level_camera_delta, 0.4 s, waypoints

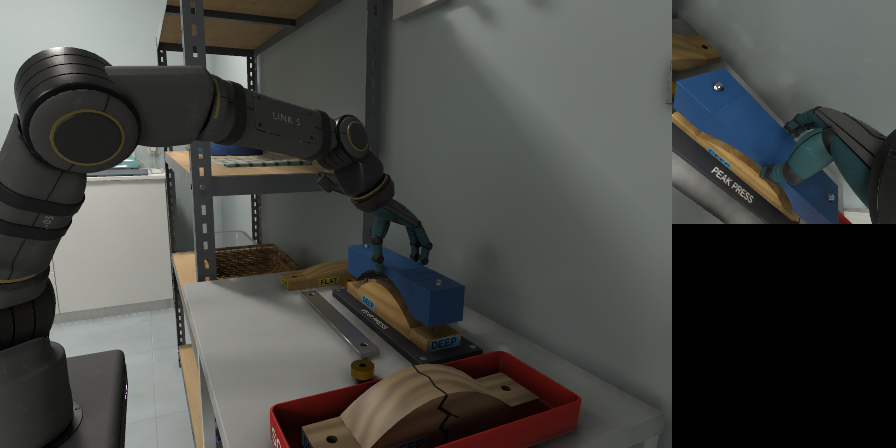R 98 202 663, 0 100 0, 92 0 40, 50, tips 13 9 105, 17 71 105, 4 72 105. Base. Camera 1118, 0 20 98, 100 -1 0

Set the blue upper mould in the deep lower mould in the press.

R500519500500500501486t503538488i499475495m500485496 B500500500
